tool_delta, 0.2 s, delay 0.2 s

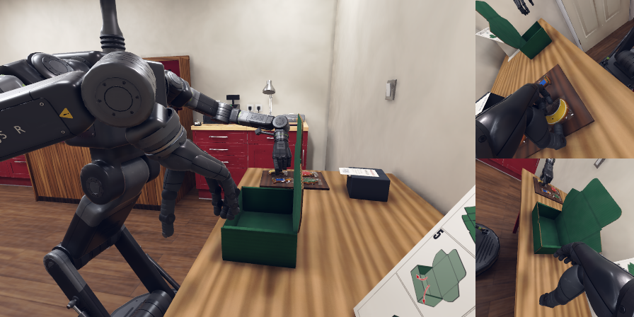R -70 192 359, -4 100 -4, 72 6 69, 84, tips 15 -3 124, 21 96 126, 4 97 125, -13 96 122, -27 94 107. L 161 333 992, 0 100 0, 15 0 99, 27, tips 17 -18 107, 17 -76 108, 6 -44 69, -10 -40 61, -21 -39 55. Base. Camera 1189, 0 25 97, 100 2 0

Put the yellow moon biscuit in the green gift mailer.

R499501500500500500499t500500500m500499501r500500500l499503498 L500500467500500500485t500496499i501505499m500500495r500499496l500499497 B500500500
